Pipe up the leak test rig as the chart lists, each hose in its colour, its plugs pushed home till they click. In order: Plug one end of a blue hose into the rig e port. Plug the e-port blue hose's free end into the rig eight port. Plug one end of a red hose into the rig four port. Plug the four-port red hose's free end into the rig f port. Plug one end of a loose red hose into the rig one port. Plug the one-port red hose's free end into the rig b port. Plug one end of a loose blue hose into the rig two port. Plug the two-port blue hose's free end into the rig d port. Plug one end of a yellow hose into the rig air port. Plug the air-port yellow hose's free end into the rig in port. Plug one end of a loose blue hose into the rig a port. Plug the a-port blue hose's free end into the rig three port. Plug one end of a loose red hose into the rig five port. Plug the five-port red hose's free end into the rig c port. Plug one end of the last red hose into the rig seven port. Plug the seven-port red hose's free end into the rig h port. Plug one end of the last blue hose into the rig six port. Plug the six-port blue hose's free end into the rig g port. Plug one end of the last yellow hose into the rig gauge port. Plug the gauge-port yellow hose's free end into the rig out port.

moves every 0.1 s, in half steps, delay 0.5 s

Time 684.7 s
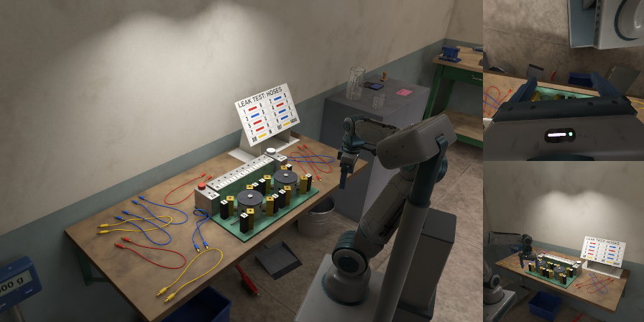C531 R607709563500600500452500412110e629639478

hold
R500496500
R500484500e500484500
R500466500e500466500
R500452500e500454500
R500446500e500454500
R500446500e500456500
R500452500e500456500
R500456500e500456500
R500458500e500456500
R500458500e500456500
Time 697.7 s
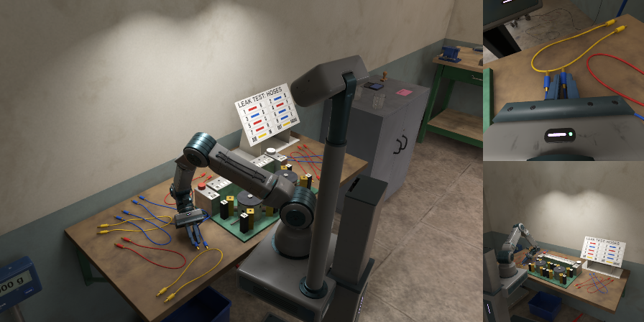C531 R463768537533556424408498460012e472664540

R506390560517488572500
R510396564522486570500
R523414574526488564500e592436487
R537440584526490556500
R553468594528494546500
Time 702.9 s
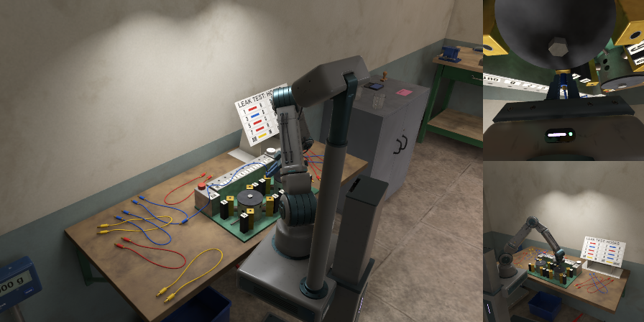C531 R538747629438578501499501400013e546634578

hold
hold
R500496500500500500514
hold
R500498500
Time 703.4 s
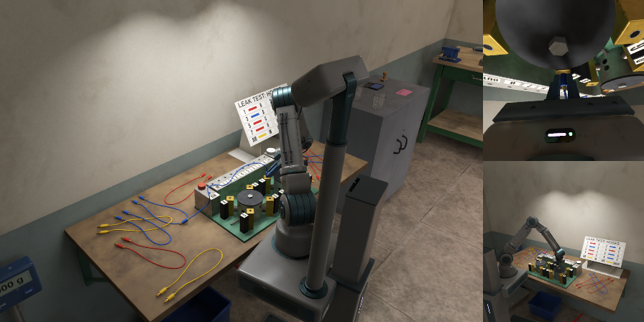C531 R538747629439579501499500400013e546634577

hold
R504496500
R510482500
R522460500
R534434500
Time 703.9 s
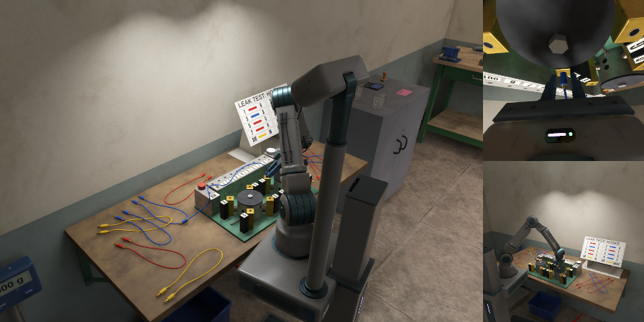C531 R538746629439579501499500400027e546633577

R540414498
R538402494496504500500
R520412488490510498509e500466450
R492436480482520496500
R460466472474532494500
R440488464468542494500
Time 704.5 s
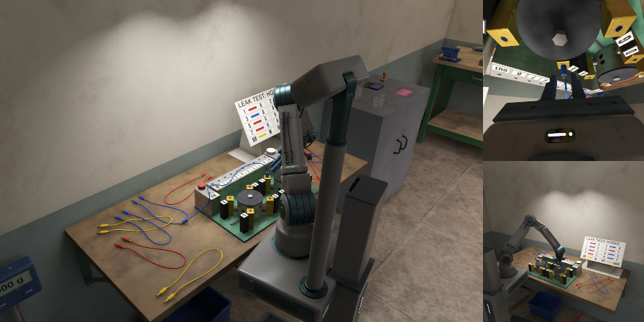C531 R543737629439579501499500400027e548630573

R428500461464546494500
R424504461464548492500
R422504461464548490500
R422502461464548490500
R424502463466550492500
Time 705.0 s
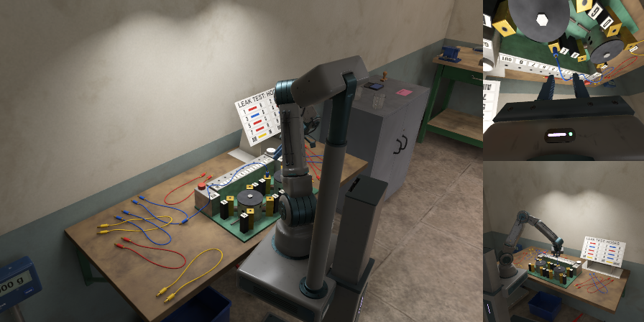C531 R542720624441581500482487403036e547621561

R424502465466550492500
R422500465468552490500
R422500463468552490500
R422500463468552490500
R424500463468552490500
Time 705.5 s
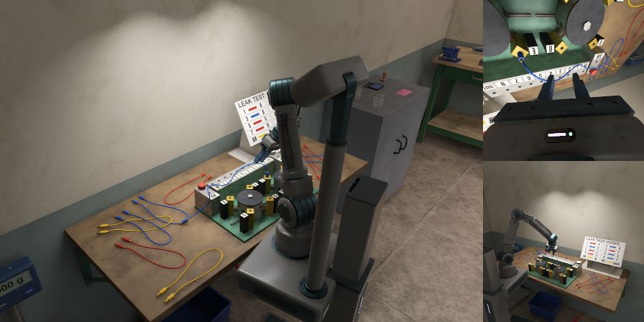C531 R523721614447585497443462427036e540616549

R424500461470552490500e476498468
R426502457472552490500
R426500457472554490500
R428500457472554490500
R428500457472554488500
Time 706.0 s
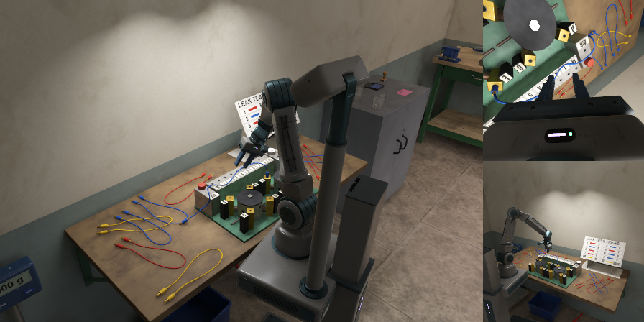C531 R503721605453588496416454471036e536614540

R426500455474554488500
R426500457474556488500
R428504457476556488500
R428510457476556488500
R430518458478556488500
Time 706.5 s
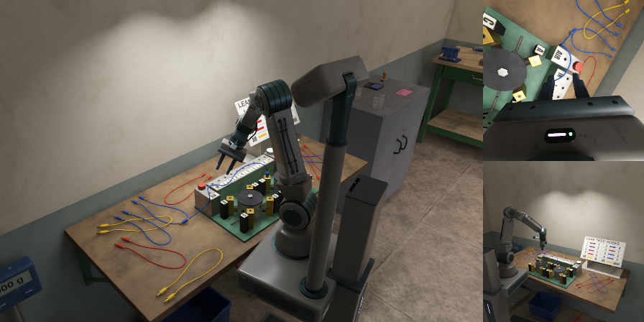C531 R484721595459591494411461523036e530613532

R434528462478556488500
R436538464478554488500e432528480
R442544468480550490500
R452548474486540492500
R468544484492528494500
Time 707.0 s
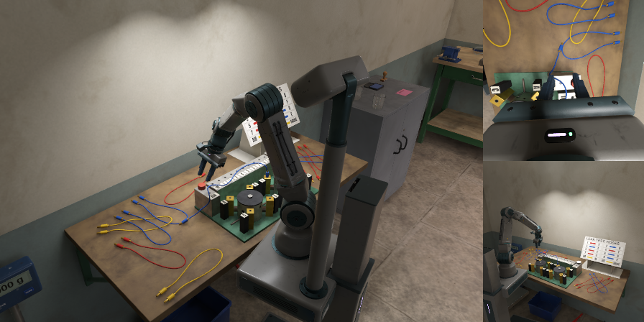C531 R466723583466594492430480568036e522615527

R484534492496516496500
R494522496
hold
hold
hold
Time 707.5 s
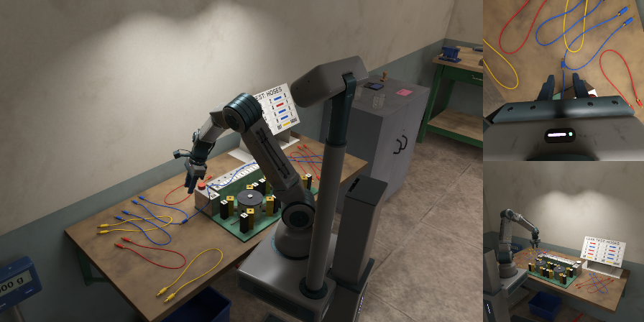C531 R452733576471595490463498593036e507621523

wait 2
R500514500
R498530500498498500500
R498556500498498502500
R496570500
R498578498500500504500
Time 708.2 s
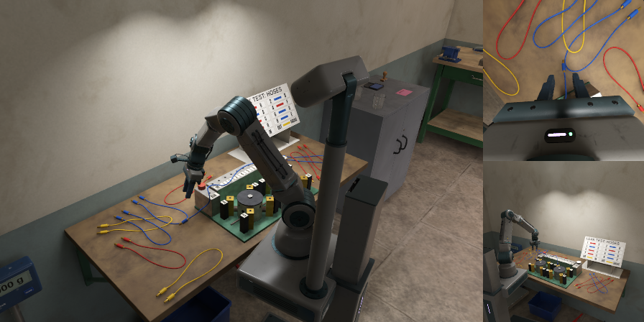C531 R450737575472595491467500594036e503624523

R498570498498500504500
R500552500
R500530500
R500512500
R500504498
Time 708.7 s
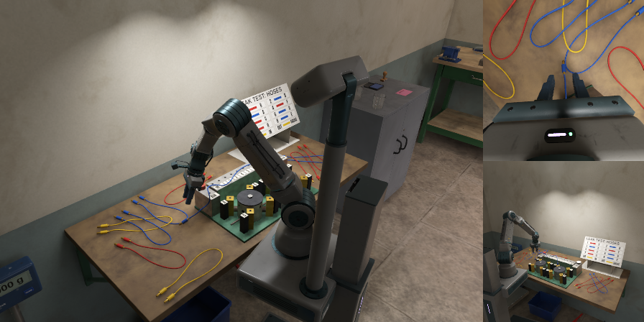C531 R450747575471595489466500594036e498628527

hold
hold
hold
R494512498500500502493e488510498
R488526498e480518502
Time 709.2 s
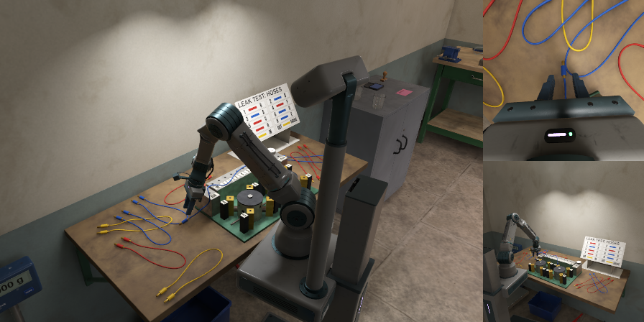C531 R450758575469594488466501594036e493633532

R486538496502502500500
R488540496
R494536496
R496530498
R498520500
R500512500
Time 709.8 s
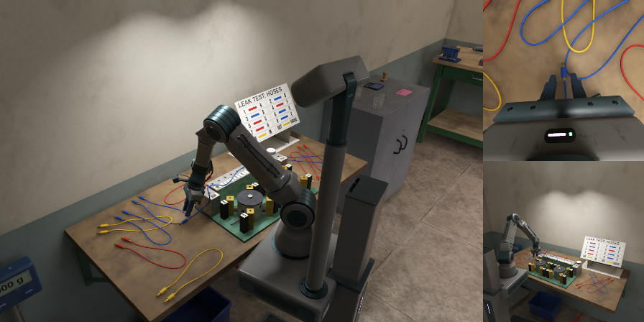C531 R448762574468594489466500594029e491635532

hold
R500502500
hold
R500500500500500500471
hold
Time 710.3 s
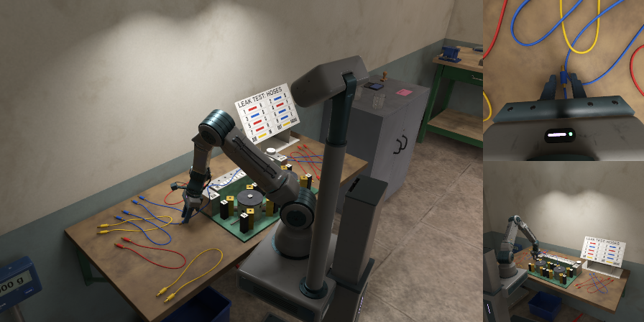C531 R447769574469594490467500595029e487640535

hold
hold
hold
hold
R500486500
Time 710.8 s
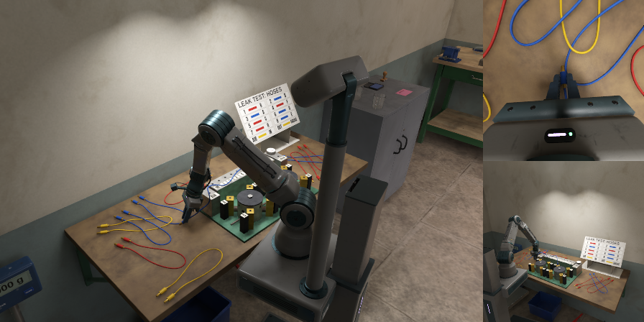C531 R447770574469594490467500595013e486641535

R504470502500498500500
R514444504504492500500
R528424508508486502500
R546406514514480504500
R558398520520474504500
R564394522528468506500
R566394524532466506500
R566398528536466506500
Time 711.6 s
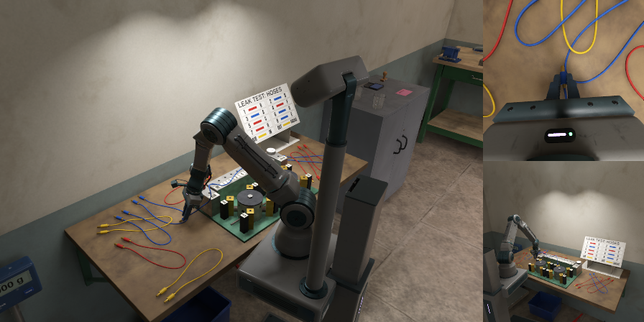C531 R448764574469594490465499594013e489637533

R566404536538466504500
R568424552540470500500
R575446571542474494500
R581472589540478486500
R587490599538482480500
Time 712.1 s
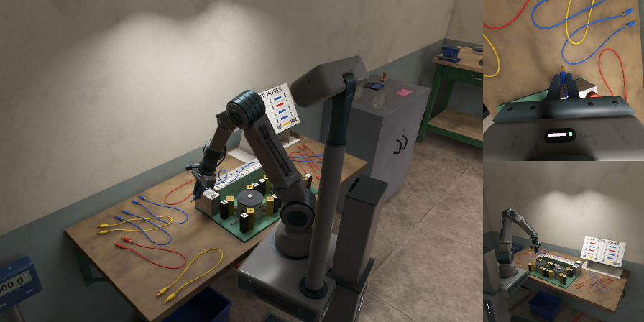C531 R461739578466594501445479581013e512619526

R595498601536484476500
R599500599534484476500
R603498595534482474500
R603500591532482472500
R601498587530480472500
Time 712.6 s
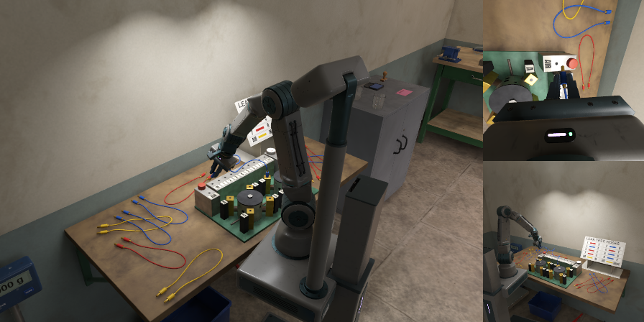C531 R480722593465591523427458554013e536610522

R595498583528480472500
R579498571524482476500
R558500560518484480500
R546500554516486484500
R540504556514486484500
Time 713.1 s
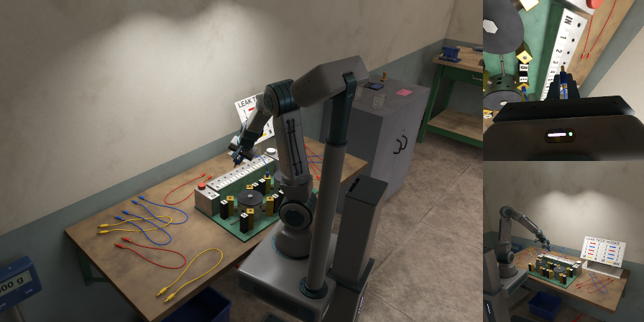C531 R504721617479587545412463529013e537611528

R530508558512484484500
R520510560510482484500
R516512560510480486500
R515522574512474484500
R511534590514468482500
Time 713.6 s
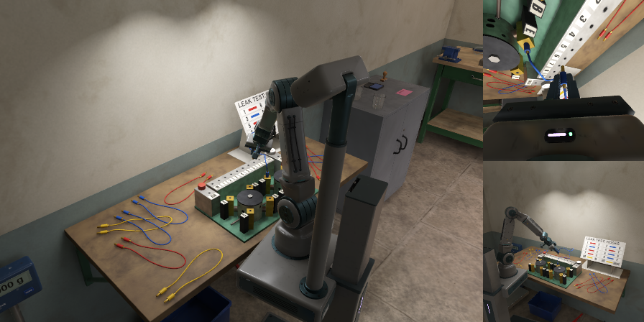C531 R522721634487581558403478509013e542612538

R503546584512472486500
R500550560510480492500
R498542530506488496500
R500532510
R498518502
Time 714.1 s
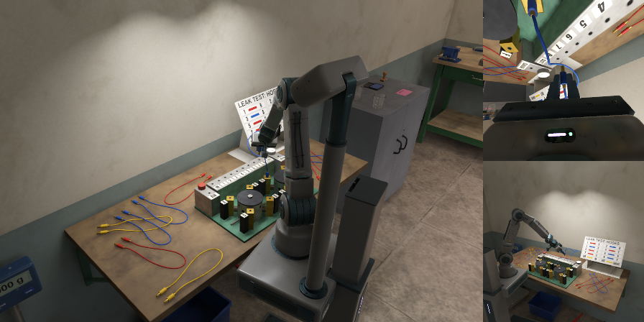C531 R529724650487577563401491491013e550616552

R498508498
hold
hold
hold
hold
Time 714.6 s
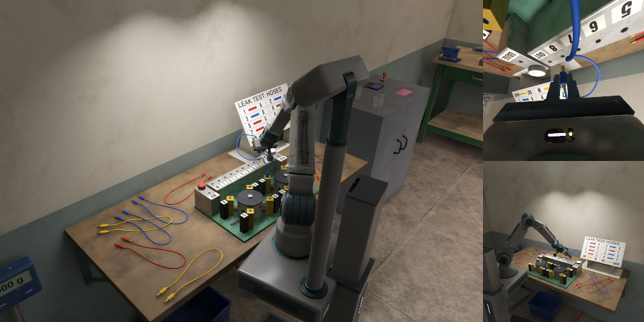C531 R529735663483574566403500475013e559626568

hold
hold
hold
hold
hold
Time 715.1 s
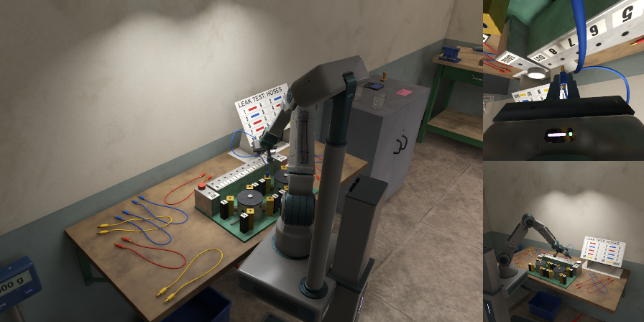C531 R529736663483574566403500475013e559626569

hold
R500508500
R498514500
R498520500
R498518500
R500516500e506510512
